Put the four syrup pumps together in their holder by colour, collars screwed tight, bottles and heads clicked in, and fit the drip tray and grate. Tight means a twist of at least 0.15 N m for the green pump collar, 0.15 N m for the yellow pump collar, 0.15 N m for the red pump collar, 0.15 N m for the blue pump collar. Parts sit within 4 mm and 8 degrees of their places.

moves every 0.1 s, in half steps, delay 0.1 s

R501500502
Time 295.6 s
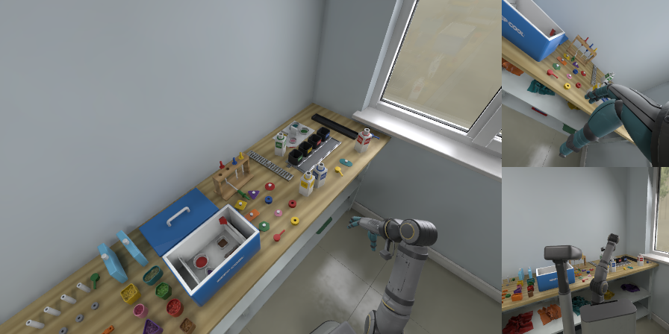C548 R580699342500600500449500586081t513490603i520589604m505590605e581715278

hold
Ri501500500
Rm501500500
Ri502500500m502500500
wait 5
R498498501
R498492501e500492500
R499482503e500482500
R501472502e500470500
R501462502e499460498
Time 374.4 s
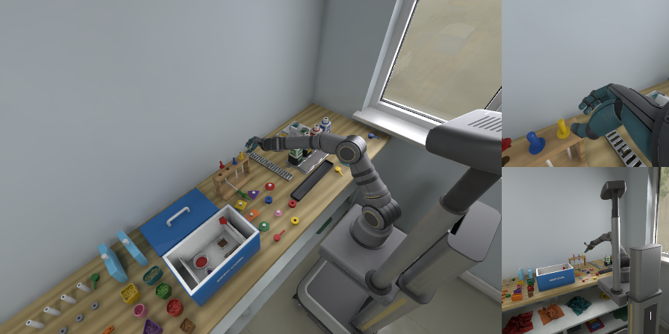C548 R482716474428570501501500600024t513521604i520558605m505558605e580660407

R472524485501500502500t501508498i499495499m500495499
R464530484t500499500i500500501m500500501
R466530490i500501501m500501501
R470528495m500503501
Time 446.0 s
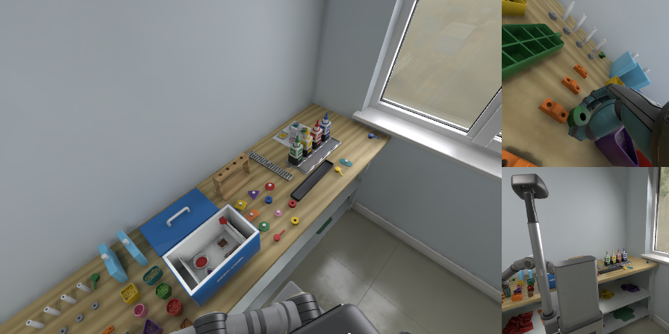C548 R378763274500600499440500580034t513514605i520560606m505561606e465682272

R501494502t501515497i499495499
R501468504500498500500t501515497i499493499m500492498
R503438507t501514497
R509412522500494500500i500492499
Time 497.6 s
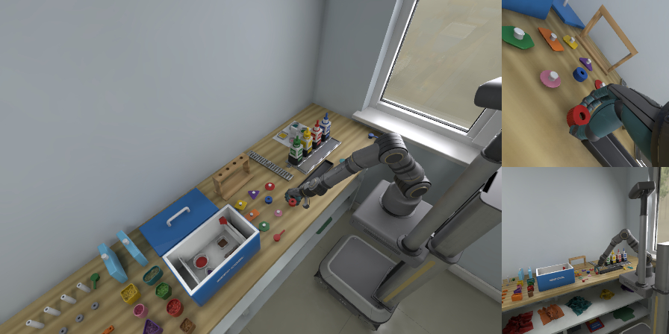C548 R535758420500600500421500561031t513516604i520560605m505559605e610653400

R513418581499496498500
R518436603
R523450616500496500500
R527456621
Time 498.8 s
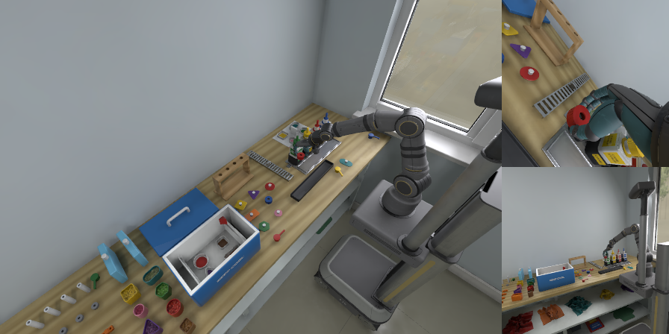C548 R551727472500600500418500557031t513516605i520559605m505559605e633645423

R571454601500496500500
R575452595
R580452591500496500500
R584452587e539504523
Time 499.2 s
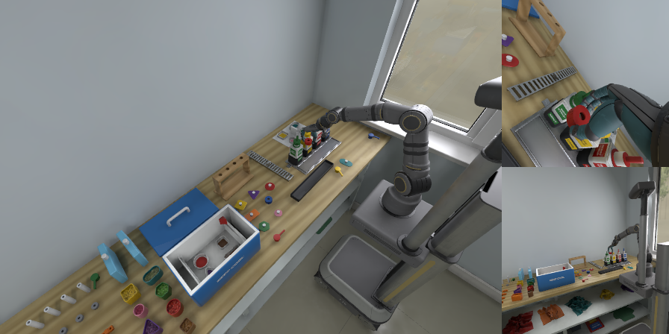C548 R563719490500600500417500555031t513516605i520559605m505559605e640646428

R587452583502496499500
R590454580
R588456581500496500500
R578464583500496500500
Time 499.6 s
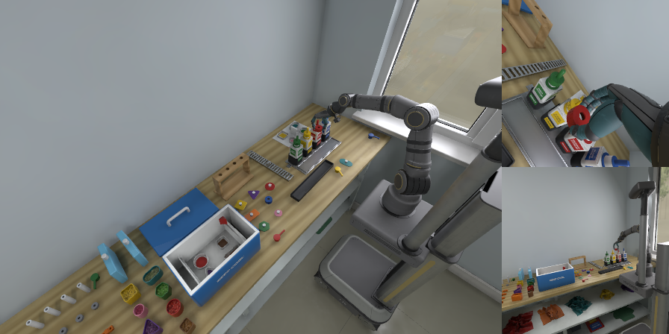C548 R578711505500600500416500554031t513516605i520559605m505559605e647647432

R536486589500496500500
R489510591500496500500
R460526578
R457532558
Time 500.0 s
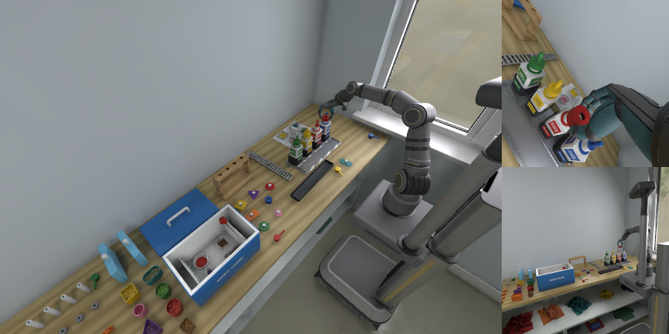C548 R586707520500600500414500551031t513516605i520559605m505559605e648652442

R470522532
hold
hold
hold
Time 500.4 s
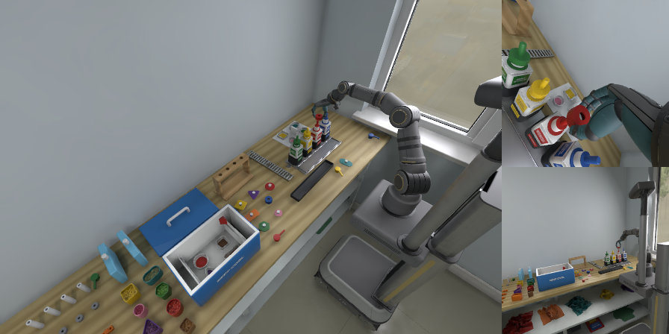C548 R580711528500600500414500551031t513516605i520559605m505559605e644660450

hold
hold
hold
R499500498
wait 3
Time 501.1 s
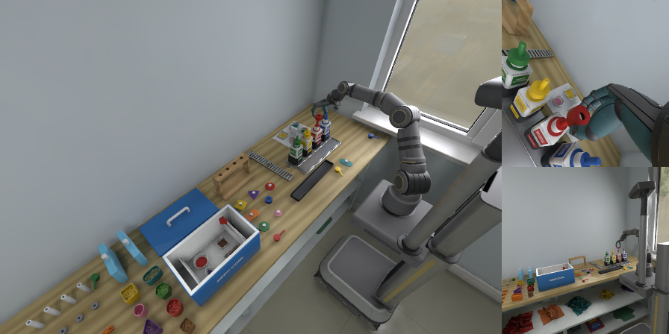C548 R580711527500600500414500551031t513516605i520559605m505559605e644659449

R499506498
R497514499
R497518499
R499522498
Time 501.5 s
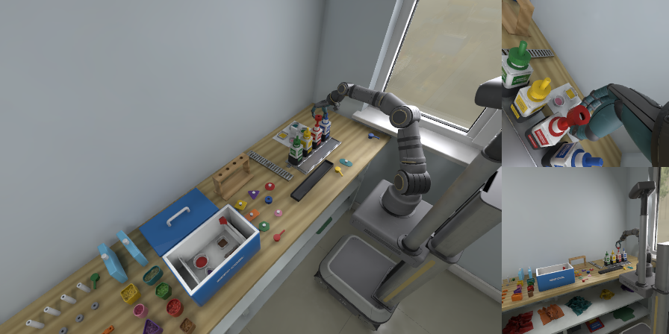C548 R580713527500600500414500551031t513516605i520559605m505559605e644659449

R500528500
R500534500t502515497
R499540503
R501540502
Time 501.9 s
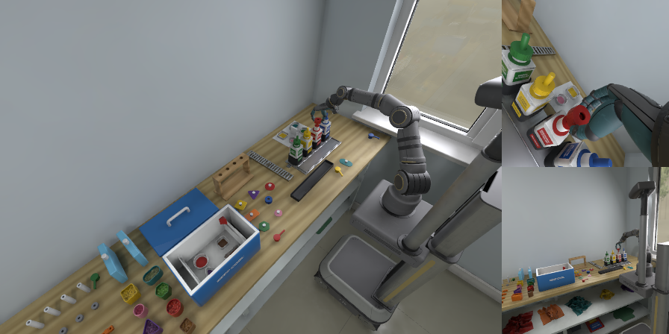C548 R580718527500600500414500551031t513516605i520560605m505559605e644660450

R501538502
R500532500500506500500
R500522500499544498500
R500510500499580498500
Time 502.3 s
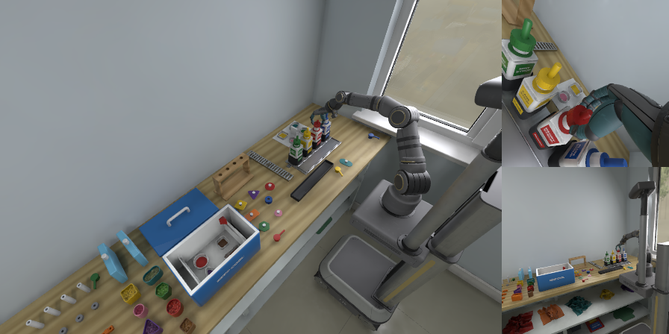C548 R580725528500600500415500553031t513516605i520560605m505559605e644661451

R502502499500572500500
R500500500501542502500
hold
hold
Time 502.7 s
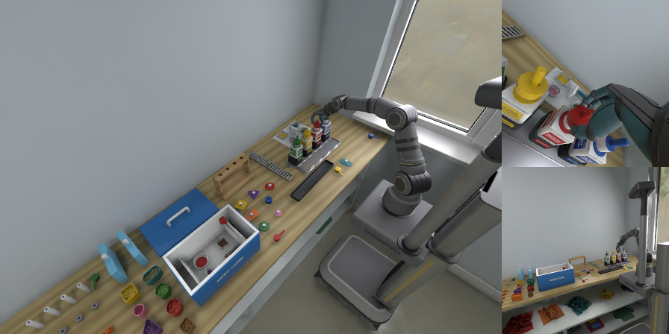C548 R580725528500600500440500580031t513516604i520560605m505559605e637656445

hold
R500502500t502511498i499494499m500495498
Rt501504500i500498500m500498500
Rt500499500i500501500m500501500
R496502500t500499500i500501500m500501500
R474500500t500498500i500502500m500502500
R451500502t500498500i500502500m500502500
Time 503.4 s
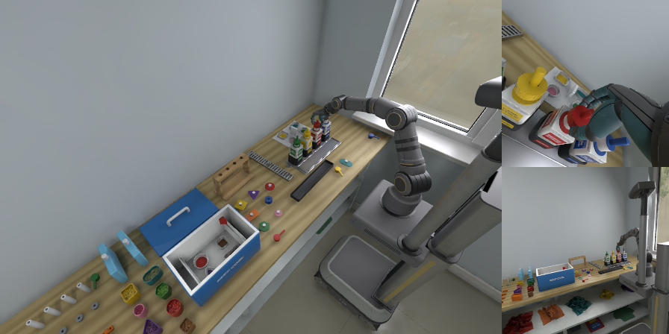C548 R579725528500600500441500580034t512514605i520561606m505561605e637656444

R443500519t501497500i500506500m500506500
R452500536
R480500551t500502500
R507500555t498504500
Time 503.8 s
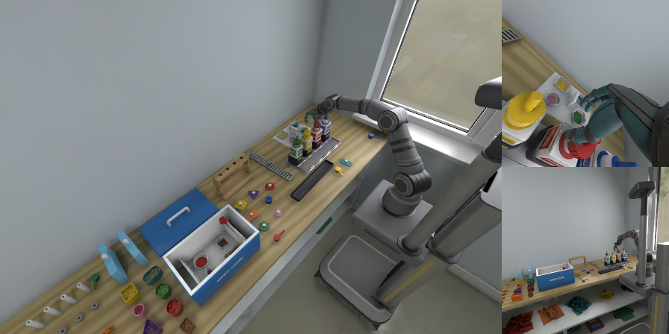C548 R571725531500600499441500580046t515507605i520566606m505566605e632661447

R535500544t496505500
R556502527t492504499
R561502497t490498499
R554504468t490491500
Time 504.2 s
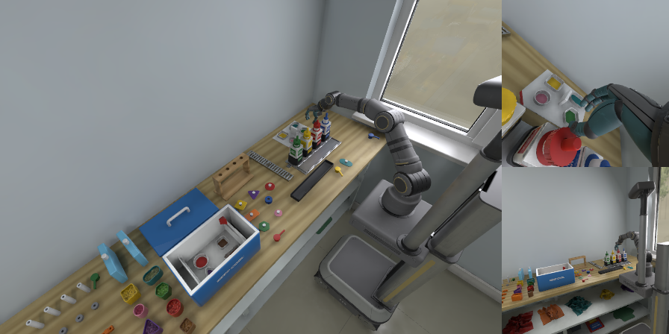C548 R575725538500600500441500581033t516522603i520567606m505567605e632665452

R524504447t495487501
R494502442t499488501
R467500455t502491500
R450500477t505495500
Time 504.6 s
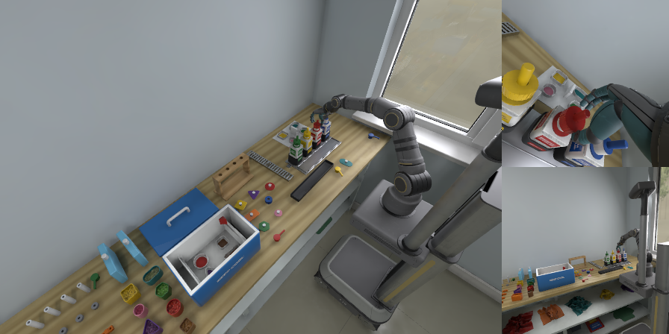C548 R579726530500600500441500580045t506509604i520567606m505567605e636658447

R447502508t506499500
R457502532t505502501
R481502551t503504501
R507502555t501507501
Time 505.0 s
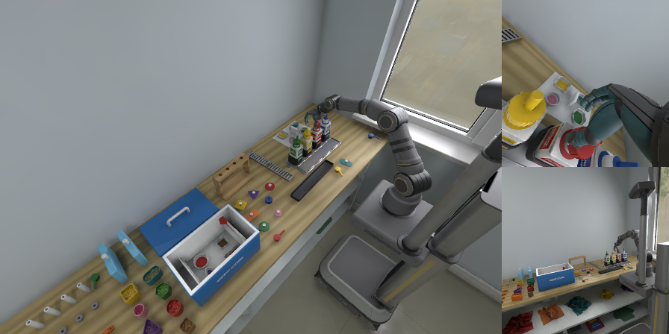C548 R571726531500600500440500580051t514503604i520567606m505567605e631661447

R536502546t498508500
R557502529t492508500
R564504498t490502500
R557506471t488493500
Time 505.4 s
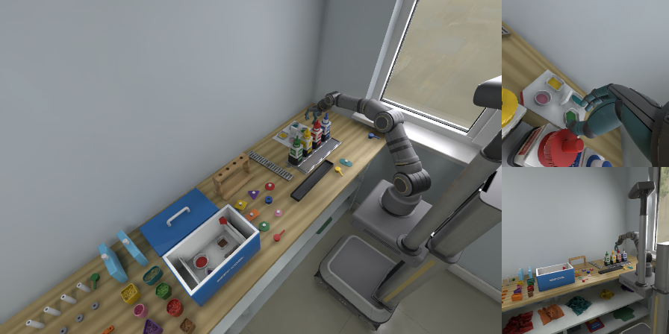C548 R575725538500600500441500581032t520522604i520567606m505567605e631665452

R529506448t491486501
R497504439t496484501
R466502453t500488500
R448502473t504493500
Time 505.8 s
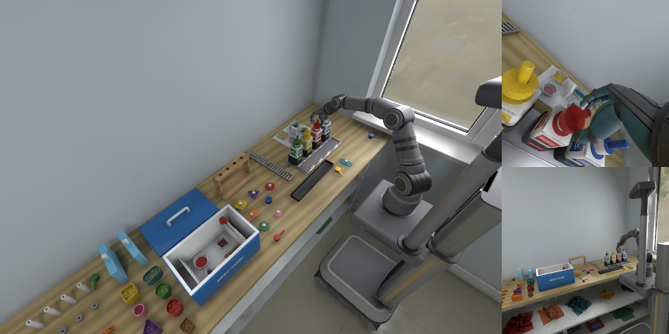C548 R579726530500600500441500580045t505510604i520567606m505567605e636658447

R447502506t506497500
R455502533t506501501
R480502553t505504501
R508502562t502507500
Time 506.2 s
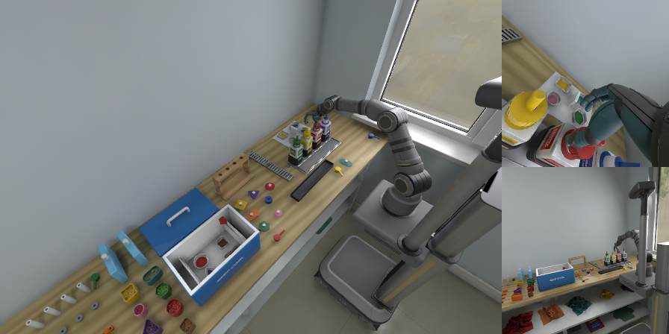C548 R570727531500600500440500580053t514502604i520567606m505567605e631661447

R542500556t498509500
R567502542t493507500
R572502503t491501500
R555504461t491495500
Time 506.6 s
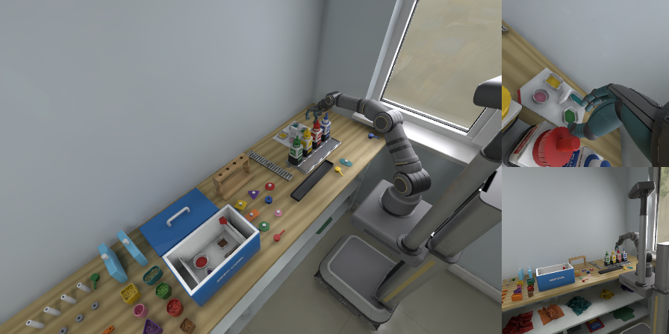C548 R576727539500600499441500581038t516516604i520567606m505567605e631667453

R521500435t495495500
R489500435t499497500
R462500453
R445500477t503499501
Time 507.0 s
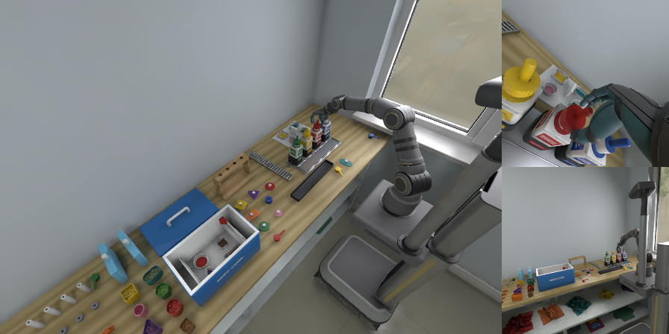C548 R580727530500600500441500580044t508510604i520567606m505567605e636658447

R445500503t505501501
R453500517
R478500500t503505500e493508505
R507500475t502505500
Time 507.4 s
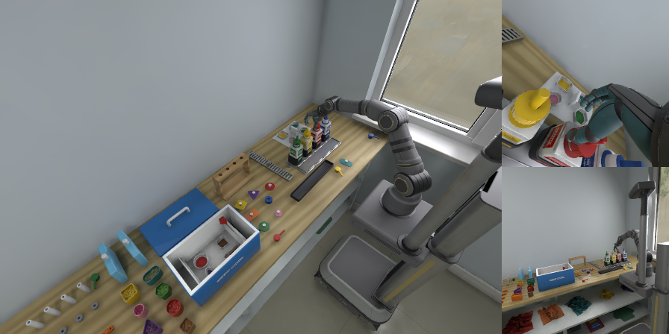C548 R571727529500600500440500580046t513509605i520567606m505567605e631660447

R542498477t500503500
R563498496
R553500509
R527500509
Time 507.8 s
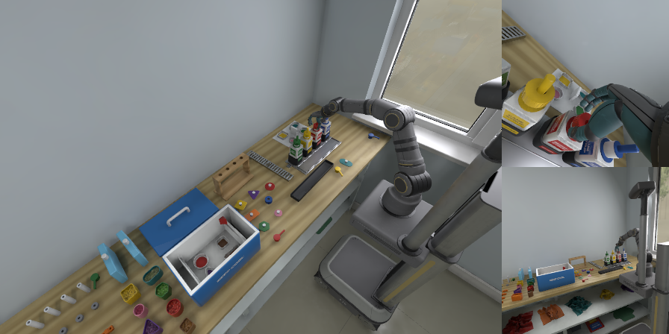C548 R578727526500600500441500580042t513512605i520567606m505567605e635657444

R508500503
hold
hold
Rt500505500i500495500m500495500
R500502500
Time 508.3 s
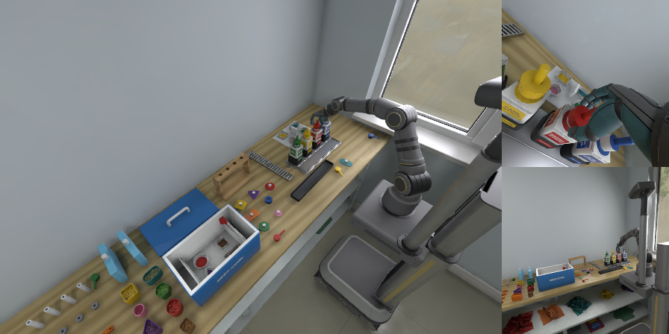C548 R580727527500600500441500580042t513512605i520567606m505567605e637656445

Ri500495500m500495500
R500502500500506500500t499500500i500494500m500495500
R500502500499536498500i500494500m500499500
R500502500499572498500t500505499i499498499m500498499
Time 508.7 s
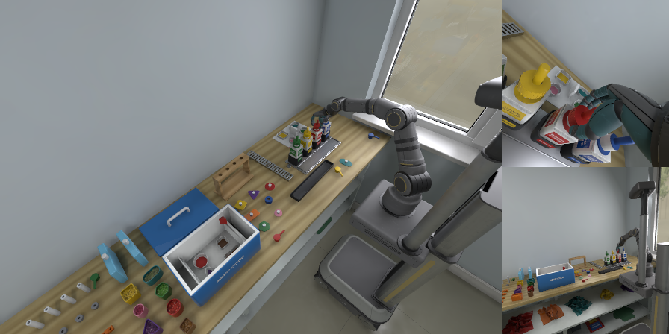C548 R580727527500600500442500582034t513515605i521561606m505562606e637656444

R500500500500596500500t501514497i499495498m500495498
R503498501502606499500t502520495i498491498m500491497
R503496503502610499500t502520495i498489498m499489497
R503496503504610499500m499488497
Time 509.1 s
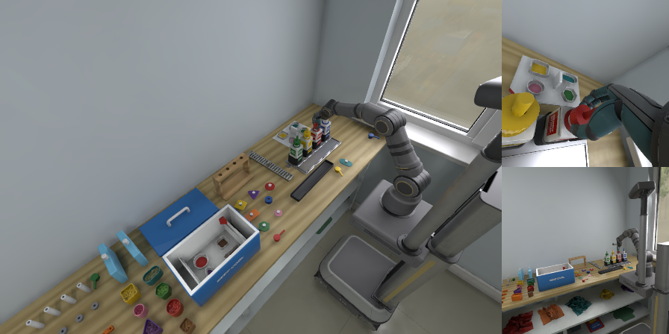C548 R579728527500600499494501600031t513518604i520561605m506562605e624656438

R503496501504610499500t500516496i499490498m499490497
R504496499502602499500t499513497i499492498m500493498
R504496499502572499500t499514497i499493498
hold
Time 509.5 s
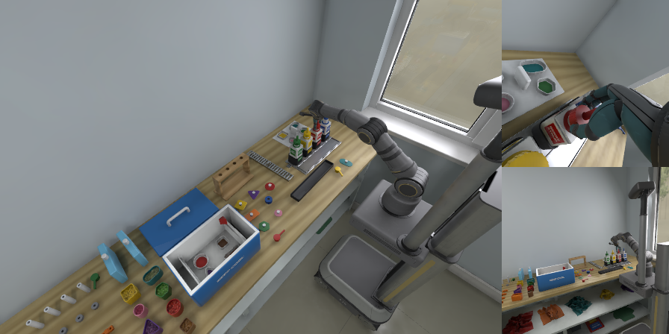C548 R579728527500600500555500583031t513517604i521560605m505561605e610666438

R503496497
Rt500516496i499492498m500492497
Rt500518496i499491498m500490497
R504496499500502500500t500520495i498490498
R504496499498520501500
